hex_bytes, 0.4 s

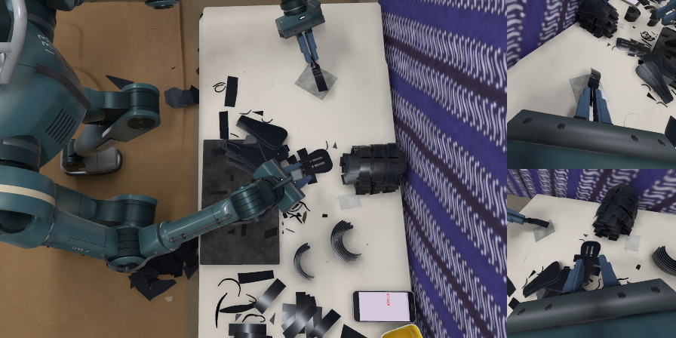R 84 1180 367, 56 66 49, 62 5 -78, 28. L 121 1209 692, 33 66 -68, -90 1 -43, 8. Camera 1279, -2 95 31, 100 2 0

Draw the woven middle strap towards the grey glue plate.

800800800800800800BDC7607CE86F7C3800836F2C
